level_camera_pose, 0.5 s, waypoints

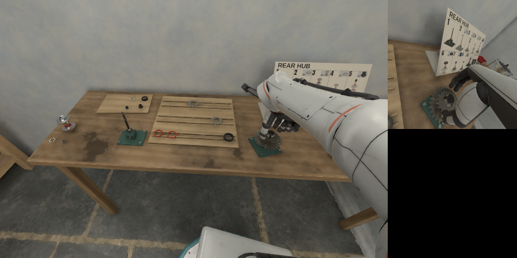R 320 508 471, 0 100 1, 83 -1 56, 70, tips 21 20 177, 34 112 178, 9 112 178, -14 57 94, -30 56 84. Base. Camera 604, 0 72 69, 100 0 0
R580627368500600501583499556070t500500500i500500500m500500500r500500500l500500500 B500500500

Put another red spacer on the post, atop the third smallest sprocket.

R580620368500600501583499556070t500501500i500501501r500500499
